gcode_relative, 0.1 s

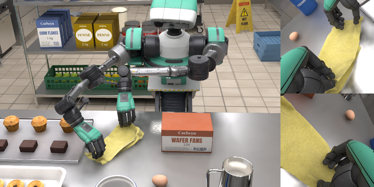R 645 -313 21, 1 2 -100, 42 91 2, 31, tips 15 23 124, 21 70 126, 4 69 125, -13 69 122, -28 72 109. L 492 -221 52, 2 0 -100, -99 -12 -2, 0, tips 15 -38 125, 22 -51 126, 4 -51 125, -12 -47 122, -28 -49 109. Camera 1702 -12 872, -87 -9 -48, -8 100 -4

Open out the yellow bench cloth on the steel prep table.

T1 G91 G1 X-0.5 Y0.0 Z-1.6 A0.0 B0.0 C0.0 S30.6
